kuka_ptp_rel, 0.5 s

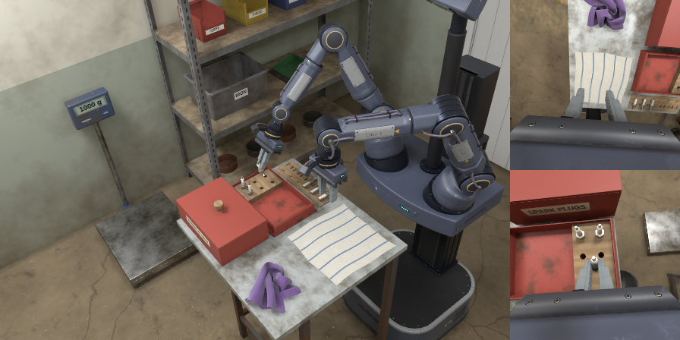R joints 25 17 -6 113 5 15 -40, 464 -399 111, 49 1 -87, 1 -100 0, 10. L joints -30 38 -2 62 -17 90 30, 514 37 309, 0 0 -100, 0 -100 0, 36. Torso joints 499. Base. Camera 1198 813 1301, -38 -66 -65, -82 57 -9

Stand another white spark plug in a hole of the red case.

R: PTP_REL {A1 36.45, A2 8.04, A3 37.69, A4 3.00, A5 8.97, A6 -16.53, A7 -20.20}
R: GRIP(0.1)
